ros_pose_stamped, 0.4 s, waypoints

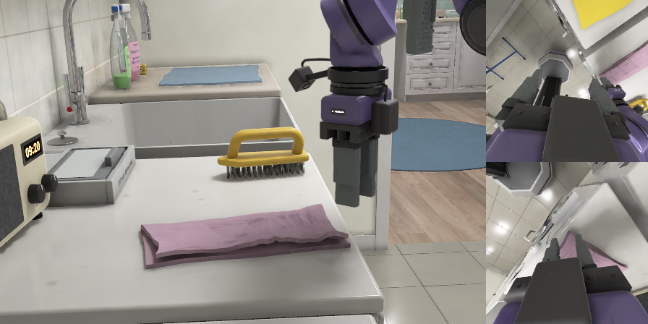R 375 -285 77, 0 0 -100, 99 16 0, 34. L 479 -96 272, 0 0 -100, 0 -100 0, 94. Camera 950 117 315, -66 -69 -27, -71 70 -4
right_pose: {position: {x: 0.3747, y: -0.2849, z: 0.0765}, orientation: {x: 0.648, y: 0.762, z: 0.000, w: 0.001}}
right_gripper: {position: 0.0337}
left_pose: {position: {x: 0.4793, y: -0.0957, z: 0.2718}, orientation: {x: 1.000, y: 0.000, z: 0.000, w: 0.000}}
left_gripper: {position: 0.0940}

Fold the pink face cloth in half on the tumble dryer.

right_pose: {position: {x: 0.3742, y: -0.2853, z: 0.0788}, orientation: {x: 0.647, y: 0.763, z: -0.001, w: -0.001}}
left_pose: {position: {x: 0.4799, y: -0.0963, z: 0.2716}, orientation: {x: 1.000, y: 0.000, z: 0.000, w: 0.000}}
